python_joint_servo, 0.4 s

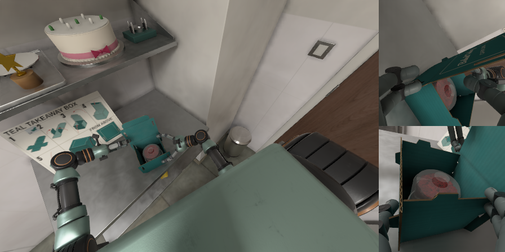R joints -8 2 99 69 -67 -14, 461 -51 88, 39 85 -36, 89 -25 38, 124, tips 0 -72 145, 12 68 147, -12 70 147. L joints 14 10 85 74 -83 66, 544 95 152, 21 -89 -40, -52 -45 73, 57, tips 0 38 136, 12 -38 137, -12 -35 138. Torso joints 833. Base. Camera 117 -34 725, 51 -28 -81, -48 -88 0
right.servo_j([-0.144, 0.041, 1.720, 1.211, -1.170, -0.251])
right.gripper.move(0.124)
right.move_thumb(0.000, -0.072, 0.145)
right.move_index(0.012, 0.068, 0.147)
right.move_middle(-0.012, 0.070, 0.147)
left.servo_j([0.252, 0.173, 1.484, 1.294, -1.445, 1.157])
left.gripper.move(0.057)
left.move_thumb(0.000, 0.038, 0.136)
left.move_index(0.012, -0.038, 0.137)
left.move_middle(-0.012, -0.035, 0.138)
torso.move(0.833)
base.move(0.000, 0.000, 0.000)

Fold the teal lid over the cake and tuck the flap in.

right.servo_j([-0.159, 0.178, 1.742, 1.338, -1.163, -0.222])
right.gripper.move(0.121)
right.move_thumb(0.000, -0.071, 0.146)
right.move_index(0.012, 0.064, 0.148)
left.servo_j([0.373, 0.232, 1.418, 1.349, -1.620, 1.460])
left.gripper.move(0.058)
left.move_index(0.012, -0.038, 0.138)
left.move_middle(-0.012, -0.037, 0.138)
